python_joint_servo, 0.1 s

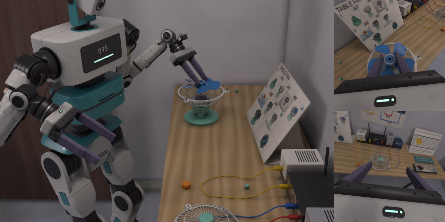R joints -9 47 38 140 -108 80 -4, 432 -326 325, 77 31 -55, 42 -90 9, 128. L joints -28 14 74 135 -105 94 -33, 271 480 200, 72 -7 -69, -10 -99 0, 46. Torso joints 392. Base. Camera 1150 -987 917, -53 72 -45, 82 57 -5
right.servo_j([-0.154, 0.815, 0.671, 2.446, -1.886, 1.404, -0.067])
right.gripper.move(0.128)
left.servo_j([-0.497, 0.240, 1.294, 2.354, -1.835, 1.639, -0.583])
left.gripper.move(0.046)
torso.move(0.392)
base.move(0.000, 0.000, 0.000)

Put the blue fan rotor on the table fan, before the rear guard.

left.servo_j([-0.500, 0.219, 1.279, 2.348, -1.853, 1.622, -0.607])
left.gripper.move(0.035)
